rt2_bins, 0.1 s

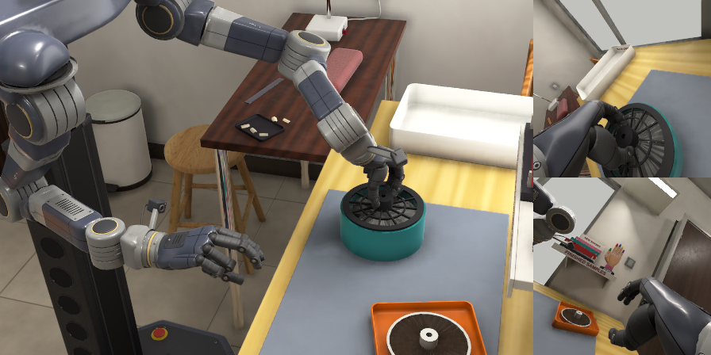R 426 -236 181, 81 14 -57, 59 -5 81, 50, tips 14 14 124, 24 79 126, 6 79 125, -10 40 66, -21 39 60. L 569 116 110, 1 0 -100, -36 -93 -1, 32, tips 15 -22 124, 24 -69 126, 6 -69 125, -10 -40 60, -21 -40 54. Base. Camera 818 -1032 972, -33 75 -57, 93 36 -6

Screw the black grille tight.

0 128 128 128 128 128 128 123 128 128 128 128 128 128 128 128 128 128 128 128 128 128 128 128 128 127 128 128 121 208 128 128 128 128 128 128 128 128 128 128 128 128 128 127 127 128 128 128
